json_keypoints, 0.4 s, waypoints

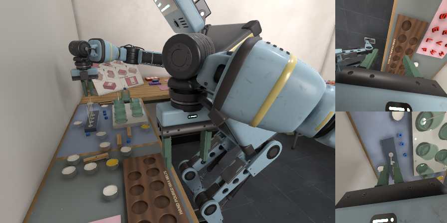R 599 -250 137, -1 0 -100, -100 1 1, 14. L 344 390 163, 0 0 -100, 100 -1 0, 70. Base. Camera 467 688 408, -25 -88 -40, -96 28 -2
{"right": {"points": [599.5, -250.3, 257.3, 615.7, -250.2, 137.2, 582.1, -250.0, 137.4]}, "left": {"points": [343.8, 389.7, 283.4, 388.5, 389.3, 163.3, 298.8, 390.0, 163.4]}, "base": [0.0, 0.0, 0.000]}

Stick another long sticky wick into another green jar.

{"right": {"points": [598.8, -250.9, 206.6, 614.9, -250.7, 86.5, 581.3, -250.8, 86.7]}, "left": {"points": [343.9, 389.6, 283.4, 388.6, 389.3, 163.3, 298.9, 389.9, 163.4]}}
